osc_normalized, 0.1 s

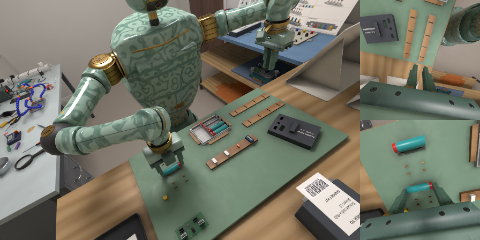R 497 -204 43, -1 0 -100, 1 100 0, 63. L 432 279 180, 0 -1 -100, -100 0 0, 14. Base. Camera 822 -239 533, -69 23 -68, 48 86 -20

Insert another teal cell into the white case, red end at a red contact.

[-0.006, 0.012, 0.081, 0.000, 0.000, 0.000, 0.04, 0.000, 0.000, 0.000, 0.000, 0.000, 0.000, 0.75, 0.000, 0.000, 0.000]
